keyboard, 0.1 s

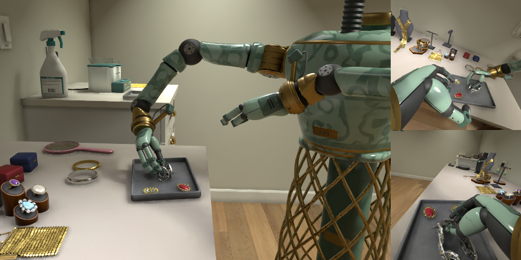R -82 301 777, 54 80 -26, -35 -7 -93, 14, tips 13 26 104, 17 53 105, 4 53 105. L 97 149 683, -33 51 80, 86 -18 47, 39, tips 13 -4 96, 13 -74 97, 5 -36 63. Camera 340, 1 25 97, 100 -3 0

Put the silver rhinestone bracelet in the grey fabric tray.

R> a1 r4 s1
